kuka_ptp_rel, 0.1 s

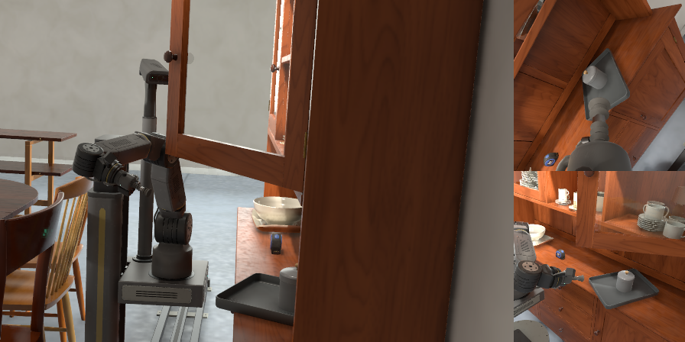R joints 97 24 -21 73 77 95 117, 46 -538 1104, 88 -32 -34, -46 -70 -54, 40. Torso joints 292. Base. Camera 274 -2138 1420, 3 99 -15, 100 -2 6

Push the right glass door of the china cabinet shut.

PTP_REL {A1 0.37, A2 0.19, A3 0.03, A4 -4.25, A5 0.51, A6 1.12, A7 3.90}
